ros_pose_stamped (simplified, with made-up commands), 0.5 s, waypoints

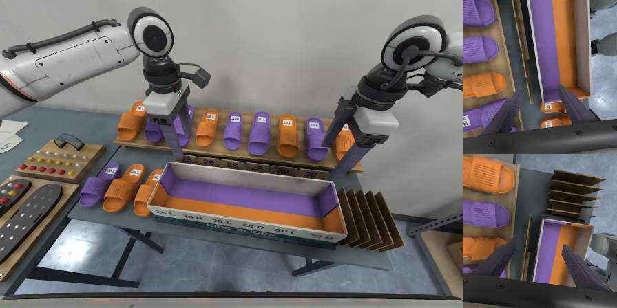R 425 -260 205, -1 0 -100, -99 14 1, 94. L 480 136 205, -1 0 -100, -99 14 1, 76. Base. Head 0 50. Camera 147 0 550, 64 0 -77, 0 -100 0
right_pose: {position: {x: 0.4247, y: -0.2605, z: 0.2050}, orientation: {x: 0.655, y: -0.755, z: -0.003, w: 0.003}}
right_gripper: {position: 0.0943}
left_pose: {position: {x: 0.4802, y: 0.1358, z: 0.2048}, orientation: {x: 0.655, y: -0.755, z: -0.005, w: 0.002}}
left_gripper: {position: 0.0756}
base: {forward: 0.0000, left: 0.0000, turn_left: 0.000}
head: {pan: 0.001, tilt: 0.873}

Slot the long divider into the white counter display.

right_pose: {position: {x: 0.4652, y: -0.2522, z: 0.1504}, orientation: {x: 0.655, y: -0.755, z: 0.001, w: 0.001}}
right_gripper: {position: 0.0341}
left_pose: {position: {x: 0.5223, y: 0.1437, z: 0.1500}, orientation: {x: 0.655, y: -0.755, z: -0.002, w: 0.000}}
left_gripper: {position: 0.0341}
head: {pan: 0.002, tilt: 0.873}
